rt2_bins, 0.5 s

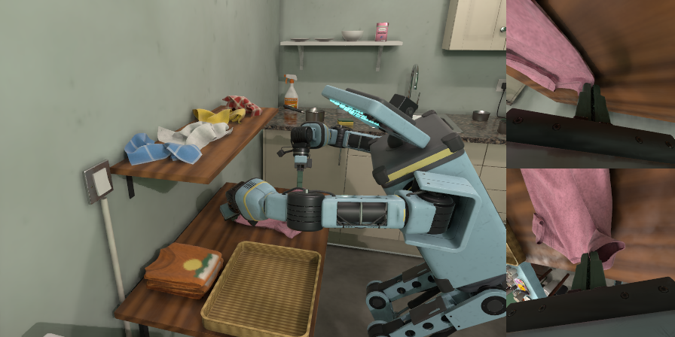R 472 -120 904, -5 38 -92, 11 -92 -39, 2. L 696 50 827, 30 -58 -76, 73 65 -21, 2. Base. Camera 321 1162 1491, 24 -90 -37, -97 -26 -1

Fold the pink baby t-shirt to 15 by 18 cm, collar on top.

0 131 159 124 90 124 113 254 128 128 128 128 128 128 255 128 128 128
